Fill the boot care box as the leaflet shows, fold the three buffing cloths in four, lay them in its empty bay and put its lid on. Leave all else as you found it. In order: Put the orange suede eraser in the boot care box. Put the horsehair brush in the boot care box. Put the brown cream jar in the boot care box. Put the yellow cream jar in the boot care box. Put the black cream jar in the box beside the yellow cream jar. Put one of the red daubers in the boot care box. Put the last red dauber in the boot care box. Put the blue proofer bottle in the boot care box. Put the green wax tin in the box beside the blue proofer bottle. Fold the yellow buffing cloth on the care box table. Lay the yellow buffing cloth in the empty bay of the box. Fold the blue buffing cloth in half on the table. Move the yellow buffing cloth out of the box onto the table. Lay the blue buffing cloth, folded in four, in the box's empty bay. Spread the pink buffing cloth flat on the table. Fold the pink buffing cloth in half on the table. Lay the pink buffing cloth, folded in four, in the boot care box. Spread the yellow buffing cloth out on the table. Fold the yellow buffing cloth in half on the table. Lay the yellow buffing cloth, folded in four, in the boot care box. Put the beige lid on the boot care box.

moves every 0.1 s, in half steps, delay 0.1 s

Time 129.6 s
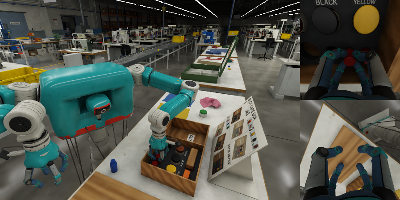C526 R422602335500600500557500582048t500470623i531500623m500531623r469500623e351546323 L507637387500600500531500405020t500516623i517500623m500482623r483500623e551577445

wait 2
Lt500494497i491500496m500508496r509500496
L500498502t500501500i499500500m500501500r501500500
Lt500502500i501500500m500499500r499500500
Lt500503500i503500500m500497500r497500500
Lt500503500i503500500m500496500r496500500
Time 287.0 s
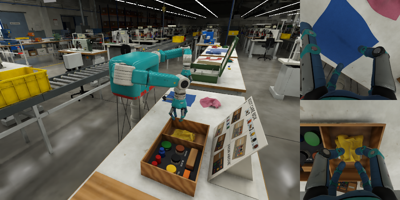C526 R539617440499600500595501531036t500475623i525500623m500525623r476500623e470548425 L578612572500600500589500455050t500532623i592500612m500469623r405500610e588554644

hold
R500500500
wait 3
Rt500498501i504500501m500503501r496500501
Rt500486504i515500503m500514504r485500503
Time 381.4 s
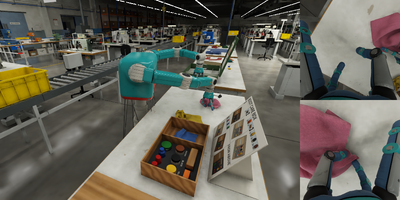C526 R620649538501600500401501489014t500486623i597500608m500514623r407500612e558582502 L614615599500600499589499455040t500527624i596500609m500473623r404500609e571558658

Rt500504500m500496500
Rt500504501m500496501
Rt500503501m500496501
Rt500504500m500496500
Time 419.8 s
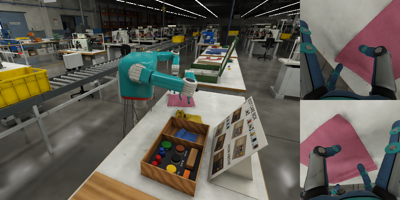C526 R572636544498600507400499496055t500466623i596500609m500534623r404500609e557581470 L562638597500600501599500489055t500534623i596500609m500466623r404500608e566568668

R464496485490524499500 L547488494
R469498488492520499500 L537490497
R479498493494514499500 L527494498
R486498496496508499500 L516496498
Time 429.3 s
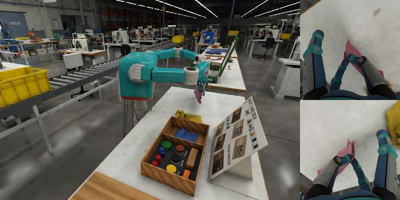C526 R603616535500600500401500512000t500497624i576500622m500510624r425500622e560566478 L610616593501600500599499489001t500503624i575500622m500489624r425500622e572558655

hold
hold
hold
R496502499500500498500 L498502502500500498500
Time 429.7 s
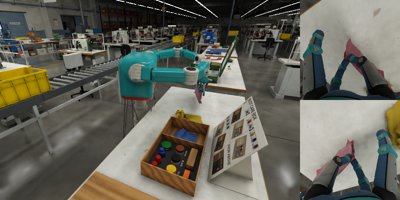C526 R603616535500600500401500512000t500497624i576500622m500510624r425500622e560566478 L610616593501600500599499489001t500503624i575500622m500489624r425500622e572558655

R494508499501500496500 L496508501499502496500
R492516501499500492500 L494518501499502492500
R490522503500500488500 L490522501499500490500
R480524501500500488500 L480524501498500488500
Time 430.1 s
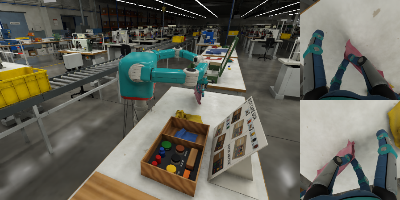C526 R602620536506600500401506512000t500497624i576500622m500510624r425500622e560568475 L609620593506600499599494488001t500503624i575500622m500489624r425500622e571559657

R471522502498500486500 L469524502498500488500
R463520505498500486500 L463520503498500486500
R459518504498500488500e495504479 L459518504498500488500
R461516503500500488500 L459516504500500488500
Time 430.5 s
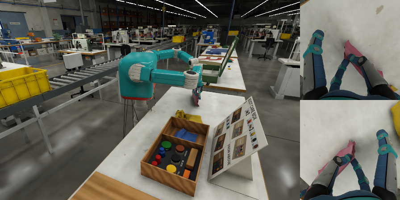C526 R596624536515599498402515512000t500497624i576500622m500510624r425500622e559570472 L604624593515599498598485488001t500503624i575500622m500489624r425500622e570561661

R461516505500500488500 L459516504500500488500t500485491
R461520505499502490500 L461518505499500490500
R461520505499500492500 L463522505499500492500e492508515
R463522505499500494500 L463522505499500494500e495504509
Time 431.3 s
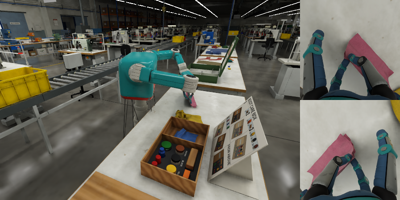C526 R580635538528596497405528512000t500497624i576500622m500510624r425500622e558576469 L587635596529596496595471489001t500504624i575500622m500490624r425500622e566565668

R477518503499500494500 L475518503
R480518501 L477518503501500496500
R480518501498500498500 L480516501
R481516503500500498500 L482516501500500498500
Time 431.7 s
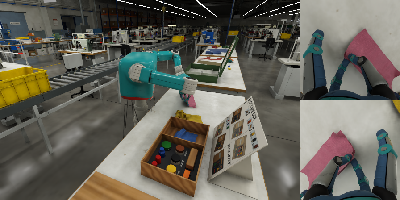C526 R575639539531595496406532512000t500497624i576500622m500510624r425500622e557579469 L582639596531595496594468489001t500504625i575500622m500490624r425500622e566569668

R483516504501500496500 L484518502498500498500
R484518502 L484518502
R484516502 L484516502500500498500
R488512500500500498500 L488512502
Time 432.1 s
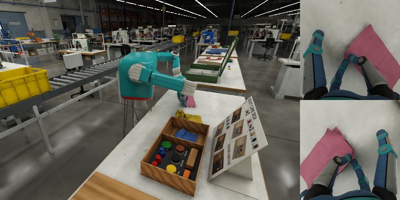C526 R572643539533594496406533512000t500497624i576500622m500510624r425500622e557581470 L579643596532594495594467489001t500504625i575500622m500490624r425500622e565572669

R492508501 L492508501500500498500
R496504501 L494504501
hold
hold
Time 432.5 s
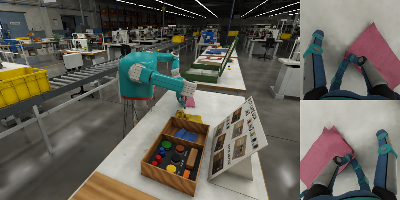C526 R571645539534594496407534512000t500497624i576500622m500510624r425500622e557583470 L578645597533594496593466489001t500504625i575500622m500490624r425500622e565574669

hold
R496498499498500500500t500511493i502500499m500483490r498500499 L498498500500500498500t500488492i502500499m500517490r498500499
Rt500500497i510500495m500494495r491500495 Lt500499496i510500494m500507495r490500495
R496498499t500487499i514500492m500506498r483500490 L496498499t500512498i515500491m500494498r484500491
R496496499t500483500i514500491m500511500 Lt500516499i514500492m500489500r485500491
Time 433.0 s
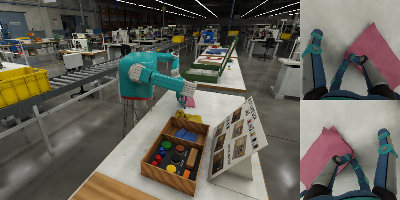C526 R571645539534594496407534511001t500495623i581500620m500509623r421500620e557583471 L578645597534594496593466489001t500505624i580500620m500491623r420500620e565574668

R496496499t500483500i510500493m500514501r489500493 L496498499t500517500i511500492m500487501r489500492
R496498501t500492500i509500493m500509501r493500495 L496498499t500509500i508500493m500492501r492500493
R496498501m500504500r495500496 L496496499t500503500
L496496499t500499500i506500495
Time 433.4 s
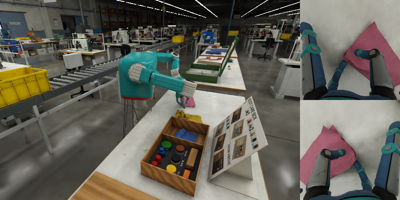C526 R570645539534594496407534511029t500479623i595500610m500521623r405500610e557583471 L577645597534594496593466489029t500522623i592500612m500479623r405500609e565574668

R496498499 L496496501r498500499
R494496499t500496500m500504500r498500498 L496496501t500504500i503500497m500495500
R494488499500500502500t500487500m500513500r498500498 L496490501501500504500t500506500i502500498m500494500
R496478499501500506500t500487500m500513500 L498480502501500508500
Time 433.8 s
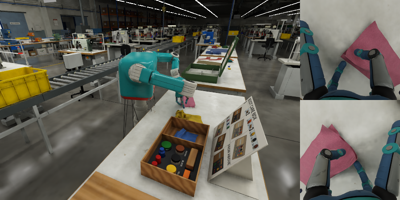C526 R569644539533594496406533511037t500474623i596500609m500525623r405500610e557583470 L577645597533594496594467488035t500524623i594500610m500476623r403500608e565574668

R498470500501500510500 L498470502501500510500i503500497
R498466500502500514500 L497466504502500512500t500504500m500496500
R500466502502502514500 L499464506502500514500t500504500m500495500e499466504
R501470504502504514500 L502466512500500514500i502500498m500496500e492466511
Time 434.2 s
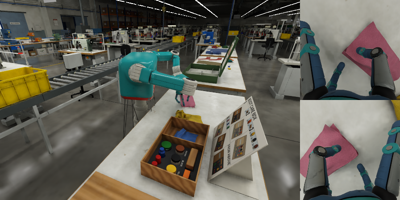C526 R569639539525597497404525512055t500465623i596500609m500534623r405500610e557580469 L576639597526597497596474488042t500528623i594500610m500472623r403500608e565570669

R503478506503512510500 L507464525500500512500e485462520
R505484507503520508500 L513462538501500510500e478464529
R505486507503526508500 L519460549503500510500
R507482509505530509500 L524456558503500510500
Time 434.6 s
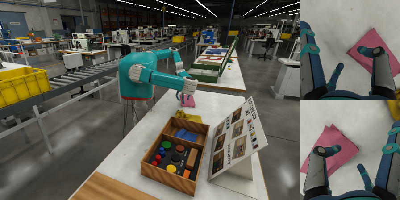C526 R570635541516599496405517526056t500465623i596500609m500535623r405500610e558579471 L579631605516599498598484488048t500531623i594500611m500469623r403500608e560560676

R509484511505532509500 L526456562502500512500
R510486514505532509500 L526456560500500512500
R510486514505532507500 L526458558500500512500
R511486512503532508500 L524458558503500510500
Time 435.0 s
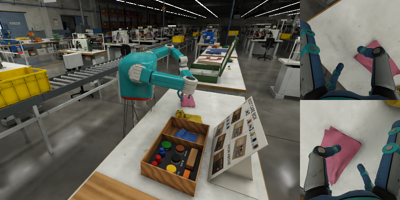C526 R572632543510599497412510546056t500465623i596500609m500535623r405500610e558579473 L584623616508600499599492488048t500531623i594500611m500469623r403500608e554555682

R511486512503532508500 L519464549503500508500
R510488514505532509500 L517470541501500508500
R510490514505532509500 L512476530
R508492515505530507500 L507484519502500502500
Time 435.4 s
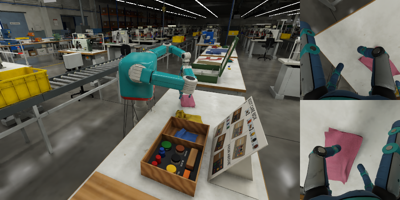C526 R575630546503600498425503566056t500465623i596500609m500535623r405500610e559580476 L589616626501600499599499488048t500531623i594500611m500469623r403500608e548551686

R507494519503532505500 L503492510
R509496521500532502500
R511500526500534500500
R508502527500534498500 L498498500
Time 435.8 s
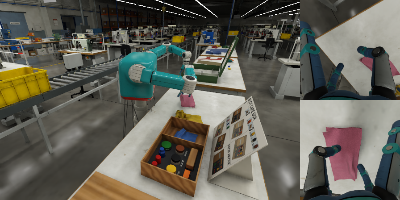C526 R577629550500600499443500582056t500465623i596500609m500535623r405500610e559580480 L590615628501600500599499488048t500531623i594500611m500469623r403500608e547550687

R507504525500532498500
R509504525500532500500
R508504527500532500500
R508504527500532500500
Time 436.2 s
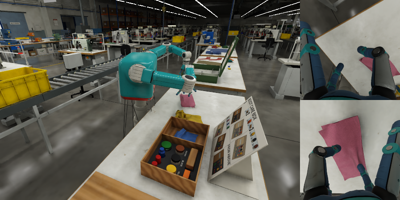C526 R579631556500600500465500594056t500465623i596500609m500535623r405500610e559581486 L590615628501600500599499488048t500531623i594500611m500469623r403500608e547550687

R509504525500534500500
R507504525500534500500
R507504525500532500500
R509504525500532500500
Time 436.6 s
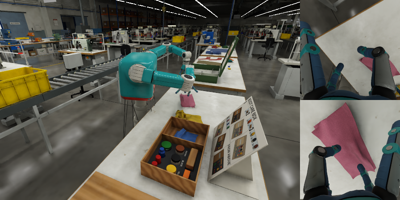C526 R582632562500600499493501600056t500465623i596500609m500535623r405500610e559583494 L590615628501600500599499488048t500531623i594500611m500469623r403500608e547550687

R507502521500528498500
R503502519500522498500
R502500512500514500500
R501498508500510500500
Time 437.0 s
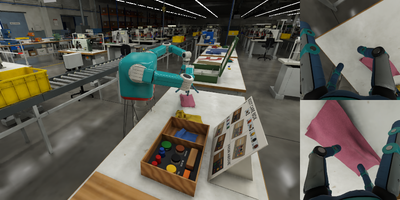C526 R583633566500600499510501600056t500465623i596500609m500535623r405500610e558583499 L590615628501600500599499488048t500531623i594500611m500469623r403500608e547550687

hold
hold
R498498500
hold
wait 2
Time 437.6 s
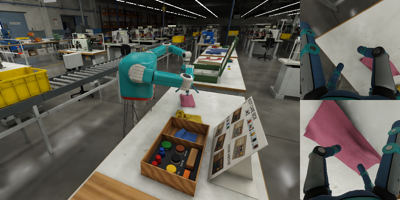C526 R583634567500600499512501599056t500465623i596500609m500535623r405500610e558583499 L590615628501600500599499488048t500531623i594500611m500469623r403500608e547550687

R498506500
R498516500
R498526502
R496532501502500500500
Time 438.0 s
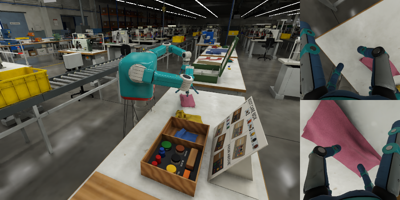C526 R583637567500600499512501599056t500465623i596500609m500535623r405500610e558585500 L590615628501600500599499488048t500531623i594500611m500469623r403500608e547550687

R496536501
R496534499
R498528502
R498520500
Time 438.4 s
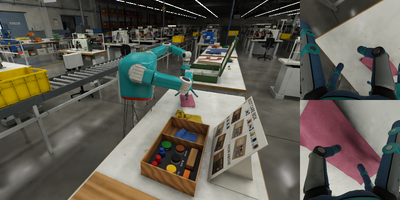C526 R583644567500600500512500599056t500465623i596500609m500535623r405500610e557588499 L590615628501600500599499488048t500531623i594500611m500469623r403500608e547550687

R498512500
R498510500
R498508502
R498508500
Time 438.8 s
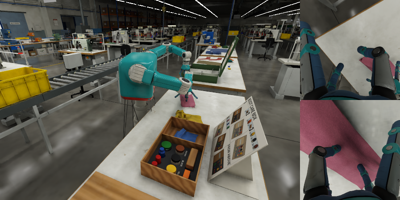C526 R583648567500600500512500599056t500465623i596500609m500535623r405500610e556591500 L590615628501600500599499488048t500531623i594500611m500469623r403500608e547550687

R498508500
R500506500
R500502500
hold
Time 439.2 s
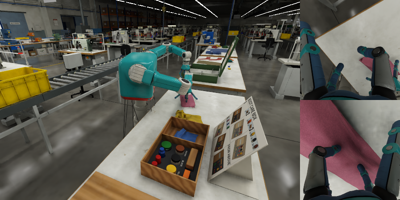C526 R583649567500600500512500599056t500465623i596500609m500534623r405500610e555592500 L590615628501600500599499488048t500531623i594500611m500469623r403500608e547550687

hold
R498500500
Rt500504500m500496500
Rt500505500
Rm500496500
Rt500505500m500496500
Rt500505500m500496500
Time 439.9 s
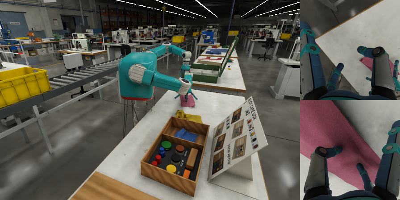C526 R583649567500600500512500599048t500470623i596500609m500531623r405500610e556592500 L590615628501600500599499488048t500531623i594500611m500469623r403500608e547550687

Rm500496500
Rt500505500m500496500
Rt500504500m500496500
Rt500504500m500496500
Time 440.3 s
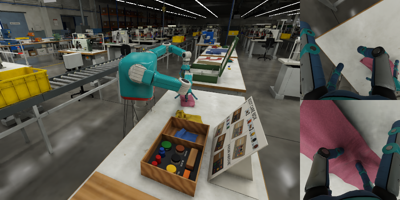C526 R583649567500600500512500599040t500475623i596500609m500528623r405500610e556592500 L590615628501600500599499488048t500531623i594500611m500469623r403500608e547550687

Rt500504500m500496500
Rt500504500m500496500
Rt500504500m500496500
Rt500504500m500496500
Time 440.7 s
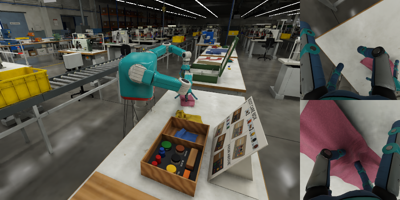C526 R583649567500600500512500599030t500480623i596500609m500523623r405500610e555592500 L590615628501600500599499488048t500531623i594500611m500469623r403500608e547550687

Rt500504500m500496500
Rt500504500m500496500
Rt500504500m500496500
Rt500504500m500496500
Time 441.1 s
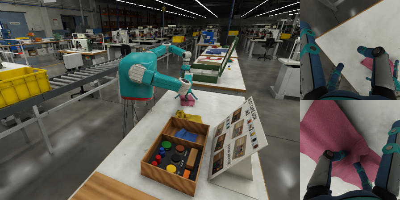C526 R583649567500600500512500599021t500484623i596500609m500519623r405500610e555592500 L590615628501600500599499488048t500531623i594500611m500469623r403500608e547550687

Rt500504500m500496500
Rt500504500m500496500
Rt500504500m500496500
Rt500504500m500496500
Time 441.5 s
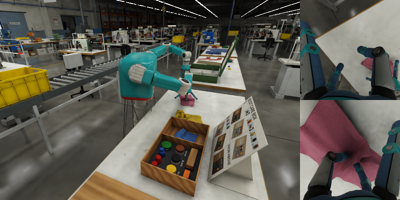C526 R583649567500600500512500599013t500489623i596500609m500515623r405500610e555592500 L590615628501600500599499488048t500531623i594500611m500469623r403500608e547550687

Rt500504500m500496500
Rt500504500m500496500
Rt500504500m500496500
Rt500504500m500496500
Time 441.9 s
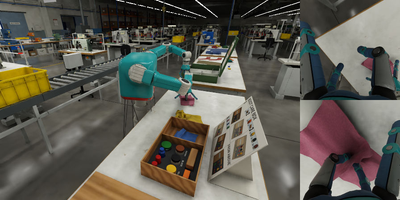C526 R583649567500600500512500599005t500494623i596500609m500512623r405500610e556592500 L590615628501600500599499488048t500531623i594500611m500469623r403500608e547550687

Rt500504500m500495500
R500502500t500505500m500494500
Rt500506499m500498499
Rt500506497m500492496r499500499
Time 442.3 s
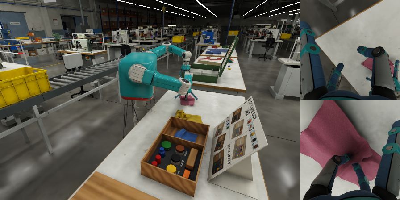C526 R583649567500600500512500599002t500495625i596500609m500511625r405500610e556591500 L590615628501600500599499488048t500531623i594500611m500469623r403500608e547550687

Rt500511493i497500502m500484491r502500501
Rt500514491i494500505m500478488r505500504
Rm500479488r506500505
Ri495500504r505500504
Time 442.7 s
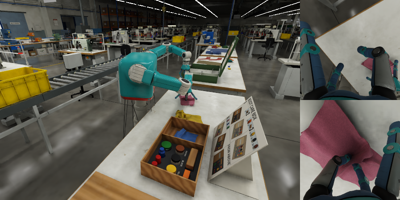C526 R583649567500600500512500599001t500496624i593500612m500510624r410500614e556591500 L590615628501600500599499488048t500531623i594500611m500469623r403500608e547550687

Ri495500504r503500502
Ri494500504r503500502
Ri494500504
R498498500i495500503r502500501
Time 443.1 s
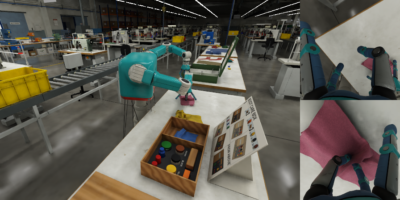C526 R583649567500600500512500599001t500496624i586500616m500510624r414500617e556591500 L590615628501600500599499488048t500531623i594500611m500469623r403500608e547550687

R498490500i495500503r502500501
R498480500i496500503r503500502
R498472500i496500502r504500502e505480497
R498464500i498500501
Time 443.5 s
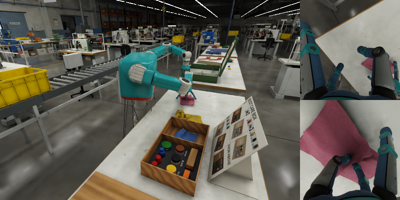C526 R583646567500600500512500599001t500496624i581500620m500510624r417500619e556589500 L590615628501600500599499488048t500531623i594500611m500469623r403500608e547550687

R500460500i501500499r502500501
R500460500i499500500r502500501
R498460500r503500501
R498458500i497500501r502500501
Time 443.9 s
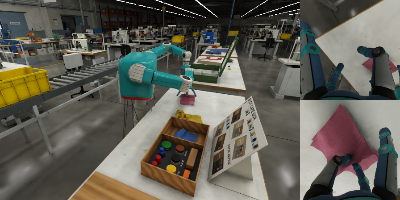C526 R583638567500600500512500599001t500496624i579500620m500510624r421500620e557585499 L590615628501600500599499488048t500531623i594500611m500469623r403500608e547550687

R498456500i497500501r502500501
R498458498i497500501r503500501
R499460496r502500501
R499460494
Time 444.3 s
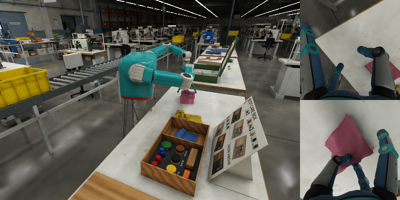C526 R583629566500600500512500599001t500496624i576500621m500510624r424500622e559581499 L590615628501600500599499488048t500531623i594500611m500469623r403500608e547550687

R499458492r501500500
R502454488500502502500
R502454486500504500500
R502452482498506500500
